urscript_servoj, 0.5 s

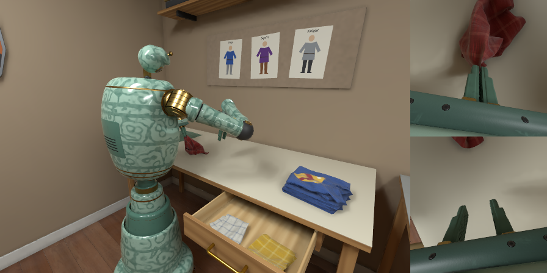R joints 62 42 -54 109 116 -119 7, 457 -176 952, 0 22 -98, 100 -1 -1, 37. L joints 61 50 -64 102 110 -87 -20, 469 179 901, 1 -44 -90, -100 -1 0, 2. Torso joints 333. Base. Camera -505 -884 1320, 72 63 -29, 66 -75 -1
servoj([1.0734, 0.7409, -0.9458, 1.8990, 2.0219, -2.0695, 0.1205]) # right
rq_move(169) # right
servoj([1.0571, 0.8654, -1.1113, 1.7859, 1.9251, -1.5141, -0.3408]) # left
rq_move(250) # left
set_torso([0.333])
set_base([0.000, 0.000, 0.0000])

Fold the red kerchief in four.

servoj([1.1724, 0.6013, -1.0995, 1.8481, 1.9886, -2.1510, 0.2887]) # right
servoj([0.9388, 0.9358, -1.0716, 1.6861, 1.9204, -1.4326, -0.5744]) # left
rq_move(244) # left
set_base([0.000, 0.000, 0.0003])
